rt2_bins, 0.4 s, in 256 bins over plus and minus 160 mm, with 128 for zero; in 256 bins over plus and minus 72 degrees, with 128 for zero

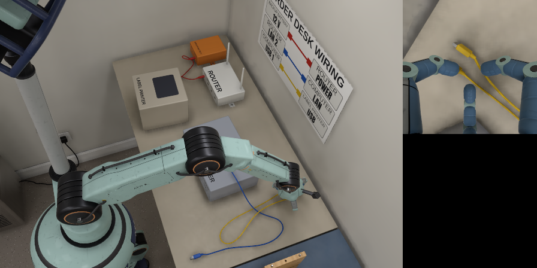R 675 -77 43, 33 9 -94, -91 -25 -34, 33, tips 0 -24 132, 21 12 132, -21 12 132. Base. Camera 154 -513 1308, 19 52 -83, 94 -33 1

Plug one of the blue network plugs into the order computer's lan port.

0 128 128 128 128 128 128 223 128 151 122 128 128 128 128 128 128 128 128 128
